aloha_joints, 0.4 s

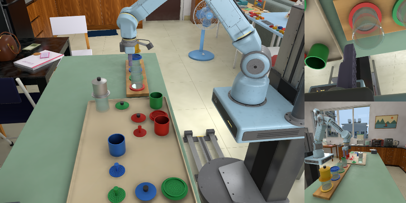R joints 27 35 16 94 -28 61 -22, 575 -157 980, 1 -1 -100, -2 -100 1, 72. Torso joints 518. Base. Camera 587 881 1428, -9 -84 -54, -99 11 0
[0.477, 0.611, 0.274, 1.647, -0.494, 1.059, -0.391, 1.00, 0.518, 0.000, 0.000, 0.000]

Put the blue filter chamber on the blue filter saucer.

[0.292, 0.613, 0.270, 1.673, -0.485, 1.029, -0.196, 1.00, 0.518, 0.000, 0.000, 0.000]
